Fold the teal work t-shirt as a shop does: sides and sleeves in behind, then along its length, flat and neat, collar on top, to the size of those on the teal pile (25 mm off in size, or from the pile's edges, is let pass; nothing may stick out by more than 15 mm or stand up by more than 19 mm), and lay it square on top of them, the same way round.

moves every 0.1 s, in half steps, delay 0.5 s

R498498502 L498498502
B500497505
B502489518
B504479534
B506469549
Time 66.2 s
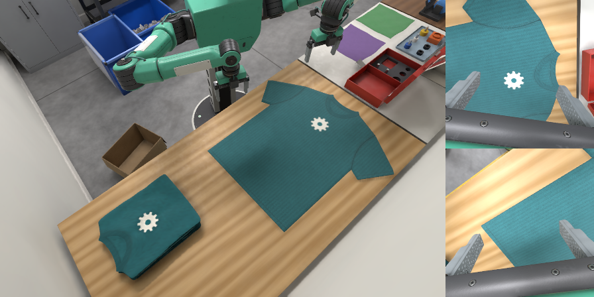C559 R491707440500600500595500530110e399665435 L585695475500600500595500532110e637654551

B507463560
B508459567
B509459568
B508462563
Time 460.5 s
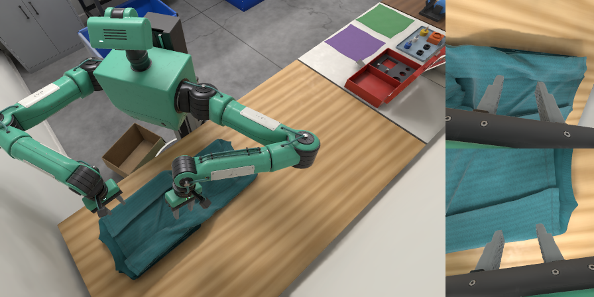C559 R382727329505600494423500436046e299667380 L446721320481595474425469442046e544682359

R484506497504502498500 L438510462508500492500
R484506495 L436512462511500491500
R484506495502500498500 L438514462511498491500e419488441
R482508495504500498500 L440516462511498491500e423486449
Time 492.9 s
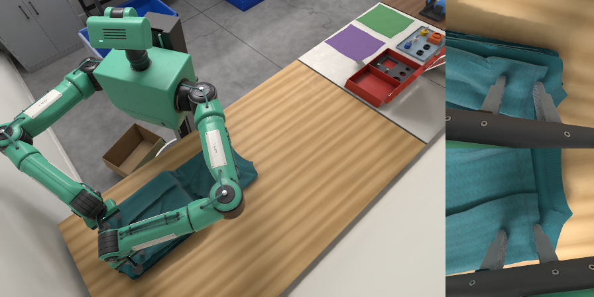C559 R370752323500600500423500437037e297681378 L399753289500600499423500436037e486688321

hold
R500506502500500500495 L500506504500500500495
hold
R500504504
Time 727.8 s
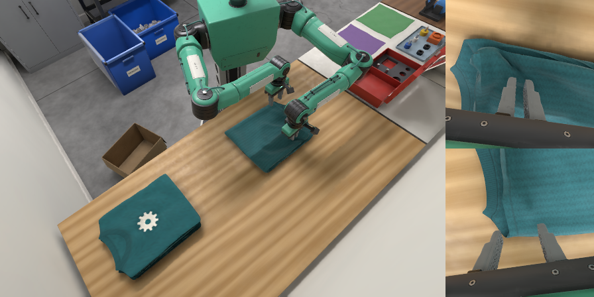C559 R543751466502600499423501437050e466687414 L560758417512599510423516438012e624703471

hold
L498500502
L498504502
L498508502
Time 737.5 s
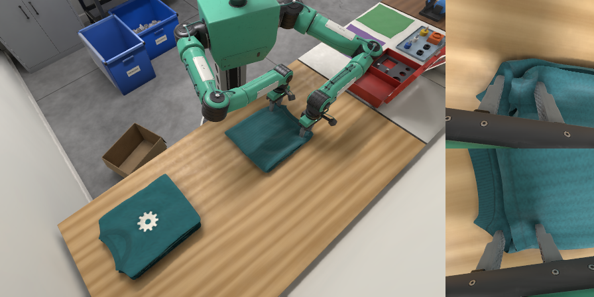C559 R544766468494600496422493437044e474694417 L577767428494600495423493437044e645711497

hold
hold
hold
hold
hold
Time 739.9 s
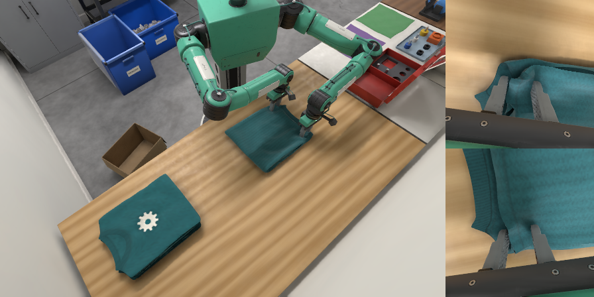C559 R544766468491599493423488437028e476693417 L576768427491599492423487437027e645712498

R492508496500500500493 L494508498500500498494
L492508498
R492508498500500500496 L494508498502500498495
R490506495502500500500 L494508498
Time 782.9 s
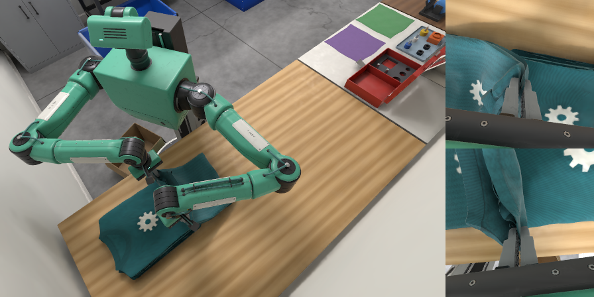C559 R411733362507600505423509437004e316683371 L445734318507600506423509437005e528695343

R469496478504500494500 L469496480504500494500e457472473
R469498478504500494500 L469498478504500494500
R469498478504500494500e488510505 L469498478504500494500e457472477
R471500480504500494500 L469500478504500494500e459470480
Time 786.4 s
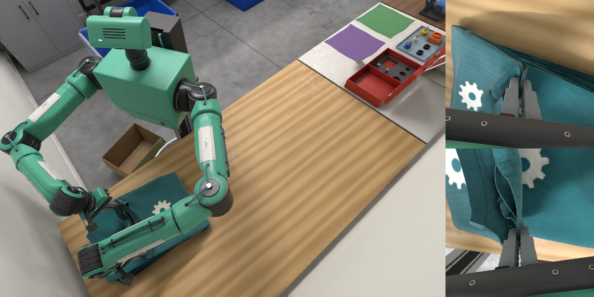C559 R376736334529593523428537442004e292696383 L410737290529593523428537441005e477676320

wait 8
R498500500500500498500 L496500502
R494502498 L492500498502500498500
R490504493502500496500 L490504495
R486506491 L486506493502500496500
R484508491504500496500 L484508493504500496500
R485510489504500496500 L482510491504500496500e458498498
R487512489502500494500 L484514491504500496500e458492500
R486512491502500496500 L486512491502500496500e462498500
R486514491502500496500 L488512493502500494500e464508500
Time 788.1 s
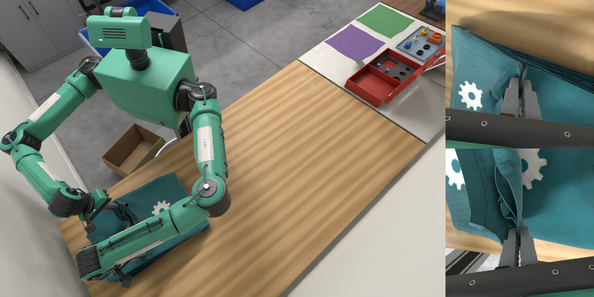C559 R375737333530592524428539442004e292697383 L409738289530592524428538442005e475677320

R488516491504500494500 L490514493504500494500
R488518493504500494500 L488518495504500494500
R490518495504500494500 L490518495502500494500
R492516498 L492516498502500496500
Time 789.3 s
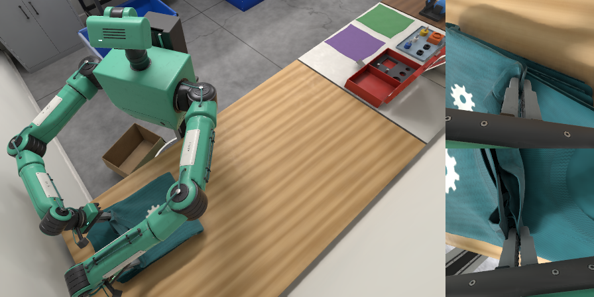C559 R368747327539587531433550445004e292705385 L402748284538587532432550445005e456682319

hold
hold
R500494502 L498494502
R498490502 L496490502500502502500
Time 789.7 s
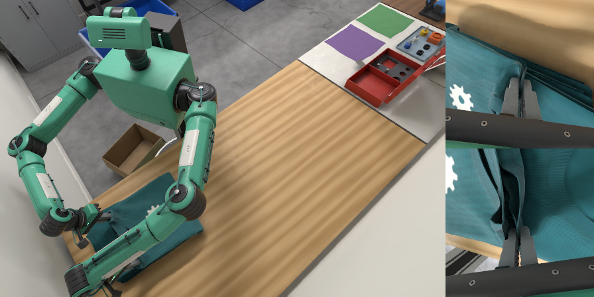C559 R368748327539587531433550445004e292705385 L402748284539586532433550445005e456682319

R496486502 L494484502498502502500
R494482502500502502500 L494482502498502502500
R494480502498504502500 L490480501498502504500
R492480502 L488480501498504504500
R490484501500502502500 L486480499496504504500
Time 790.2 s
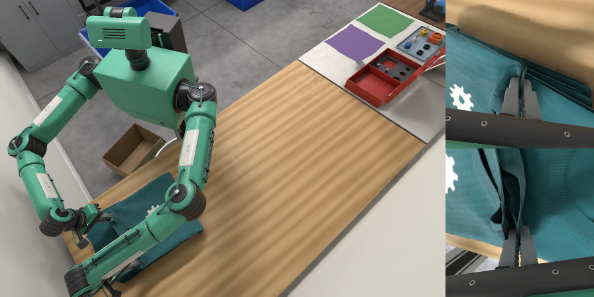C559 R368747326539587531433550445004e292705384 L402748284539587532433550446005e455682319

R490486501500502502500 L486484499496504504500
R490490501498504502500 L486490497498502504500
R490494501498504502500 L484494497498502504500
R490496501498504502500 L482498499496504504500e482496503
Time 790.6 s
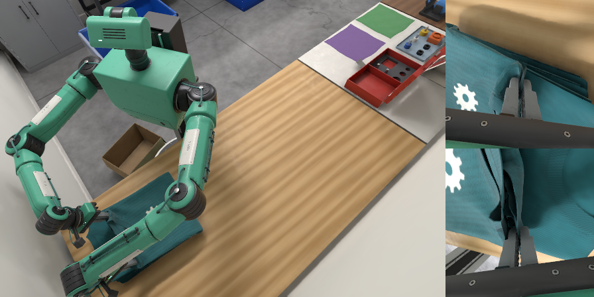C559 R367744326539587530431549446004e291703385 L400745283537588530430547446005e456680320

R488498501498504502500 L482498497496506506500
R486500501498504502500 L482498497496506506500
R486500501500506502500 L480500497496504506500
R488500501 L480502497496504506500
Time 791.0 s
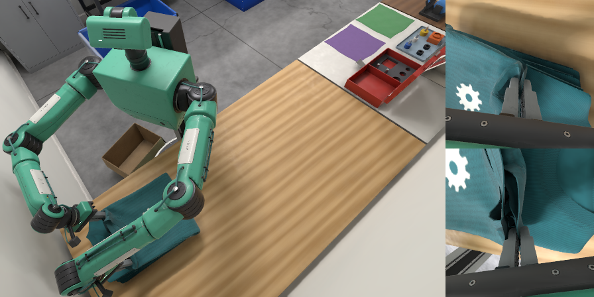C559 R365742326538588528429547447004e290701386 L397742283535590527428544447005e455679320

R490500501498504502500 L482500497498504504500
R492500502 L488500497498504504500
R494500502 L492498500
L496498502
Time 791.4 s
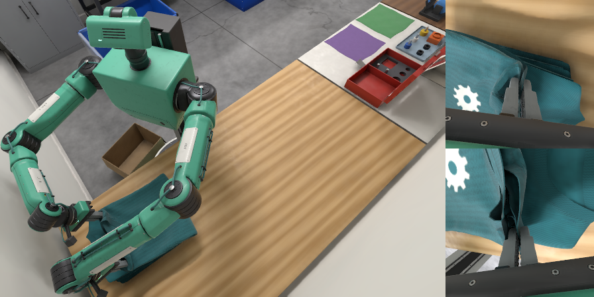C559 R362742326537589526427545449004e288701387 L393742282533592522424540448005e453678320

L498498502
R500498502500502500500
hold
hold
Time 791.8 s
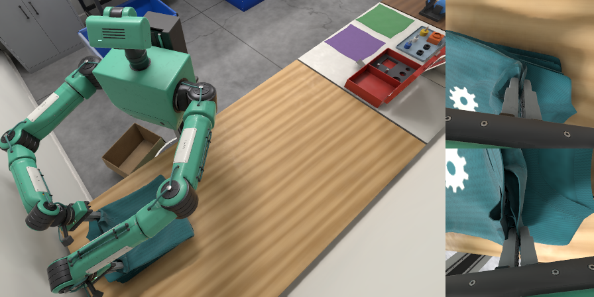C559 R360742326537590524425544450004e286700388 L390743280530593520422536449005e450678320

hold
hold
hold
R500500502 L500500502
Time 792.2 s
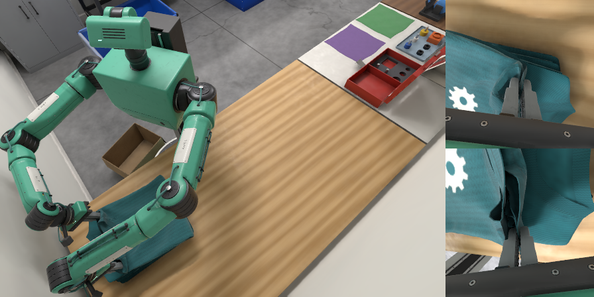C559 R360742326537590524425544451004e286700388 L389743280530593520422536449005e450679320

R498504502 L498504502500502502500
R496508502500502502500 L494508500498502502500
R496510502 L492510500498502502500
R496514502498502502500 L490512499498502504500
R494516502498504504500 L490514499498504504500
R494514502 L492514500498504504500
R496510502498502502500 L492512500498502504500
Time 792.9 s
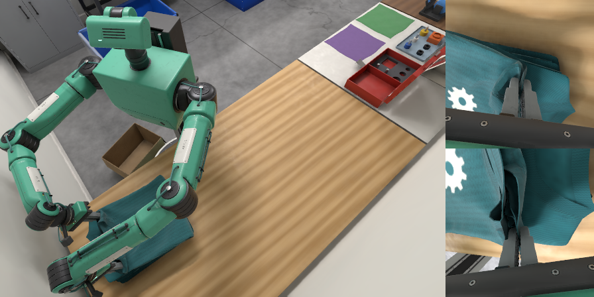C559 R359743326537590524425544451004e286701388 L389744280530594519421535450005e450679320

R496508502 L494508502498502504500
R498506502500502502500 L496506502
hold
hold
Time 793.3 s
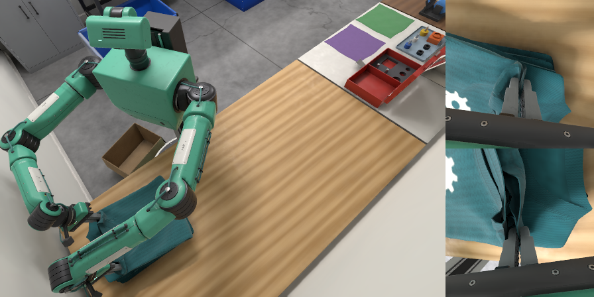C559 R358746326535591522423542452004e285702389 L387747279528594517419533451005e449681320

hold
R500498502
hold
hold
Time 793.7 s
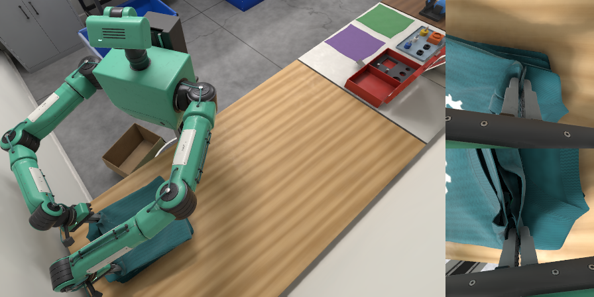C559 R357748326535591521422541453004e285702390 L385749279526595516418531451005e449682320

R496498500498500500516 L498498500498500500515
R494498500 L494498498
R494496500 L492496498500500500500
R494496498 L494496500
R494494498 L496494500
R496494500 L498494502
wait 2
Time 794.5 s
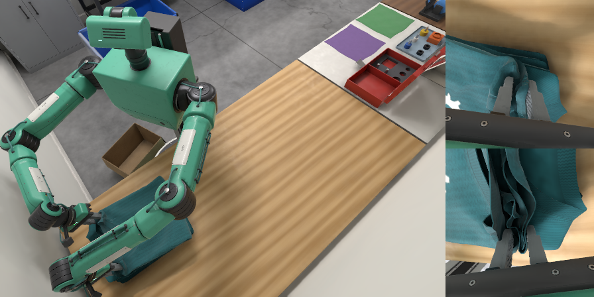C559 R357748325535592521422540452020e284702390 L385749279527595515419531451020e448682320

L500498502
R502498500
hold
hold
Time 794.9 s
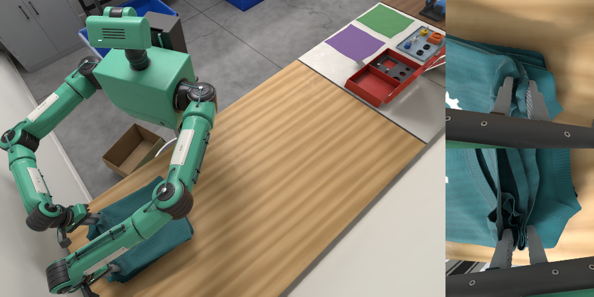C559 R355748324535591521422540453020e284702390 L384748278527595516419531451020e446682321

hold
hold
R498492500 L500492502
R494486498 L496488500
R492480496 L494480500498500502500
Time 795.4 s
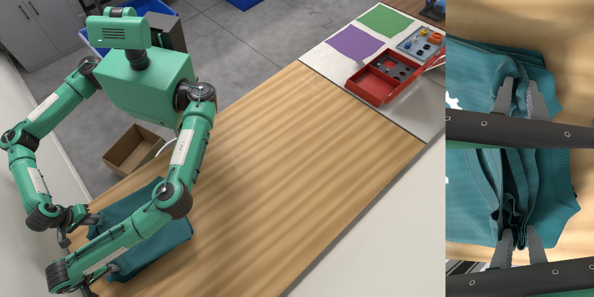C559 R355748324535592521422540453020e284702390 L383748278527595516419531451020e446682321

R490474495498500502500 L492476498498500504500e488488503
R490468495498500504500 L494470498
R490466495498500504500 L494466500498500504500
R494464496494500502500 L496464500496498504500
R498464500490500501500 L500464500494498504500
R500464502486498499500 L502464500494498504500
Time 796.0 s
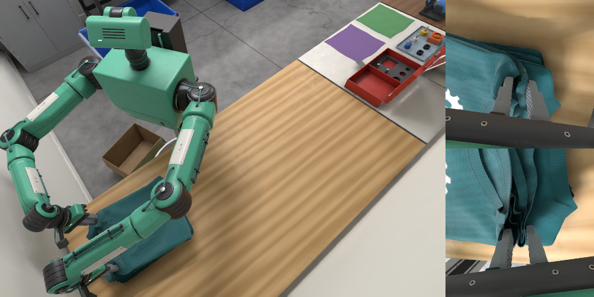C559 R354745323535591521422540453020e284701390 L382746278526595515418530451020e445681321

R500464502484498499500 L502462502494496506500
R498464504484496499500 L504462502494496506500
R498466504484496497500 L508462502492496504500e514474503
R500466504484498497500 L510462503492496504500
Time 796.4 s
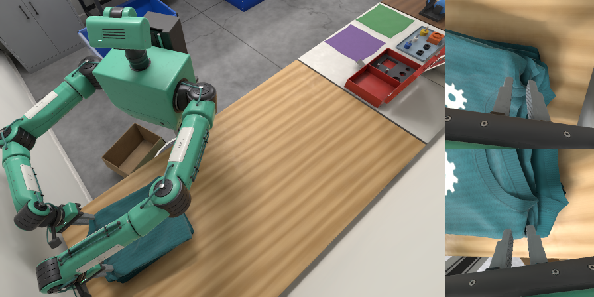C559 R352738322533593518421538451020e284697390 L381740277523596514418527450020e445677321

R500464508484498499500 L510462503492496504500
R500468508486498499500 L512466503494498504500
R502472508488498499500 L512468505496498504500
R502480506490498499500 L510476505496498504500
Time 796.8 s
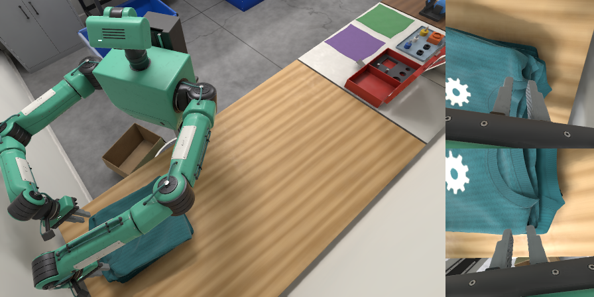C559 R352731322533594508422532446020e280693392 L381732277520598509418522447020e449673321

R502484506492498498500 L508484502
L504490502
L502496502
hold
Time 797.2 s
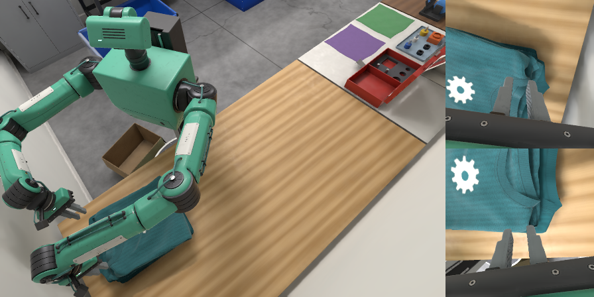C559 R352724323534594498423526442020e277691396 L383724277517598504419516444020e454668322

hold
hold
hold
R502498502 L502498504
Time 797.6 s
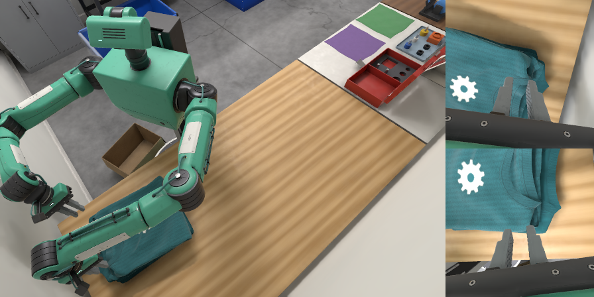C559 R352721324535593493424524439020e275690398 L385721277515599502419514443020e457666322

hold
L502498502
L502498502
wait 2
R502496502500496502540 L508494502498498502540
R502494502498492504540 L516490505
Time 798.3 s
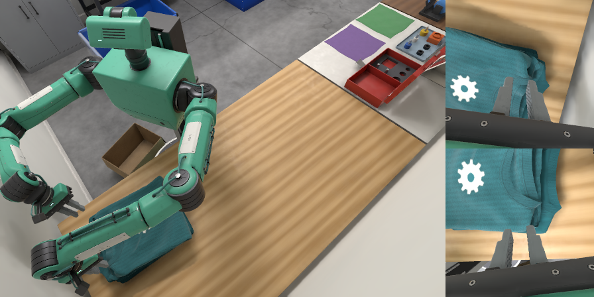C559 R352721324535593493424524439020e275690397 L385721277515599503419514443020e458666322

R504492502498486506540 L526486506498500504500
R506490502498482506524 L532482508496500506500
R508488502496478508500 L538478508496498506500
R508488502495476510500 L542476508496498506500e546488505
R508488500495474510500 L543476511496498506500e550488507
R510488501495472510500 L543476511494498506500e552488509
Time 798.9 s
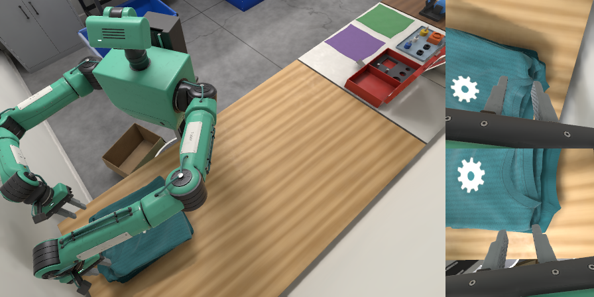C559 R352720324534594494426523437046e275690397 L386720277515599502420513442046e460665322

R510488501495474510500 L541476510494498508500
R510488501495474510500 L539478512496498508500
R512490499495474510500 L537478514496498506500
R512490499495474510500 L537480514496498506500
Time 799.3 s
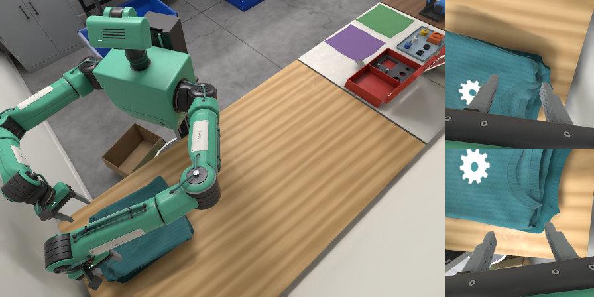C559 R353718324529596496435517426070e278687394 L394716278510599499420508441060e471663322

R514490499495474510500 L535482516496498506500
R514490499495474510500 L535482518496498506500
R514490499496474508500 L531482522496498506500
R514492499496474508500 L531484522496498506500
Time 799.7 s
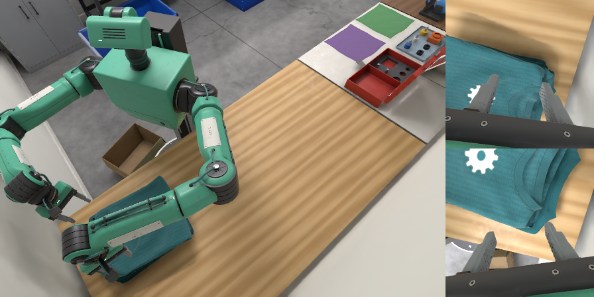C559 R355716324523597498451510413070e282685391 L403712280505600495420501439060e483661325

R514492499496474508500 L529486524496498506500
R516492499496472506530 L529486524496500506540
R518492497498472506500 L527486526494500504500e537498518
R520492497498472506500 L527486526494500504500e535498518
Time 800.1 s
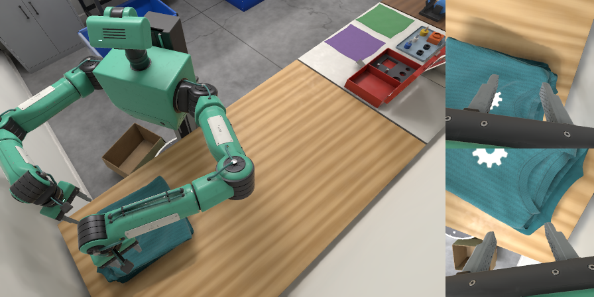C559 R358714323516599499469504405070e286682388 L411708283501600491421495438060e494661328

R522492497498472504500 L527488526496500504500e537502518
R524492495500472504500 L527488524496500504500
R524492493500474504500 L527488524496502504500
R526492494498474504500 L527488524496502504500
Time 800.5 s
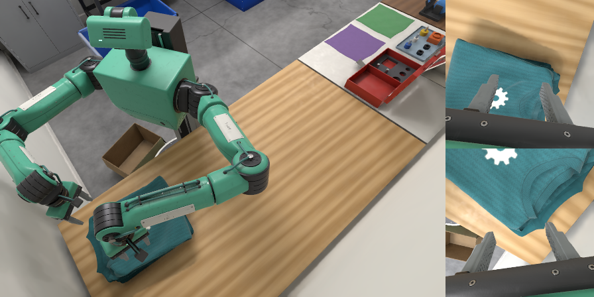C559 R362713322511599499488500401082e290680385 L417705288496599488422489438060e504662331

R526494494498472504500 L527488526494500504500
R528494494498472506500 L525488525494500504500
R528494494498472506500 L525490525496500504500
R531494492498472504500 L525492523496500504500
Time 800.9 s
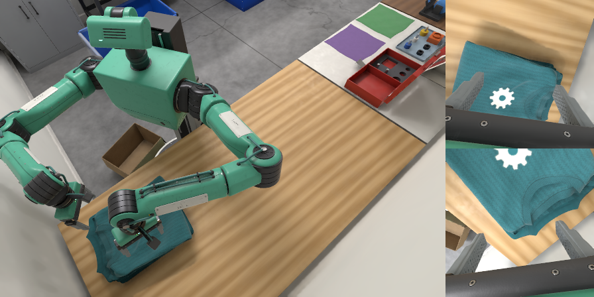C559 R367712320507600500510499400100e296678381 L423703293493598484423484438100e512661336

R529496492500476504500 L523494521496500504500
R524496493500480504500 L519494519496500504500
R518496497498484502500 L515494515
R512496499498488502500 L509496511498502502500
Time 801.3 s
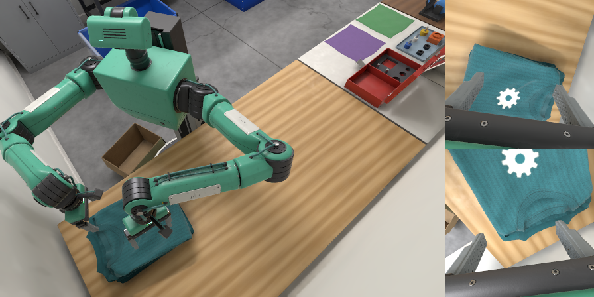C559 R373711318504600500530499405100e302676378 L429701297490597479423479440100e520663340

R506498500
L500498504
hold
hold
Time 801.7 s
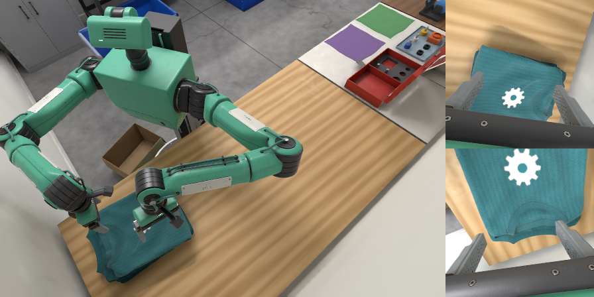C559 R379710316501600500547500412100e309675375 L434700301487596476424475440100e527666345

hold
hold
R498498504 L498496504
R496498504
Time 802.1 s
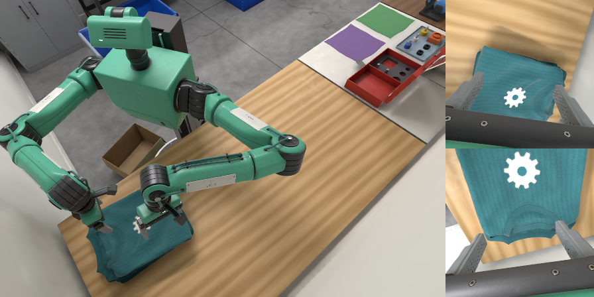C559 R381710315500600500552500414100e311674374 L436699302486596476423474441100e529667346

hold
L498498502
hold
R498498502
R490500495
R481504489
R467510478 L498498504
